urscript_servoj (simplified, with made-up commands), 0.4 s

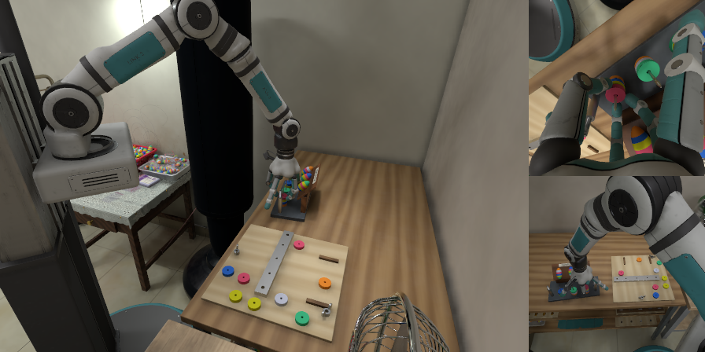R joints 2 51 94 0 35 38, 625 -14 60, 0 0 -100, 77 -64 0, 30, tips 0 -25 147, 107 -35 134, 12 17 146, -14 19 146, -107 -35 134. Torso joints 744. Camera 169 -811 612, 38 80 -46, 90 -43 1
servoj([0.0264, 0.8944, 1.6380, 0.0001, 0.6067, 0.6684])
rq_move(206)
set_thumb([0.000, -0.025, 0.147])
set_index([0.107, -0.035, 0.134])
set_middle([0.012, 0.017, 0.146])
set_ring([-0.014, 0.019, 0.146])
set_little([-0.107, -0.035, 0.134])
set_torso([0.744])

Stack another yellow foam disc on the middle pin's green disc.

servoj([0.0272, 0.8267, 1.6646, 0.0002, 0.6476, 0.6674])
rq_move(196)
set_thumb([0.000, -0.026, 0.147])
set_index([0.111, -0.036, 0.131])
set_middle([0.015, 0.021, 0.146])
set_ring([-0.015, 0.021, 0.146])
set_little([-0.111, -0.036, 0.131])
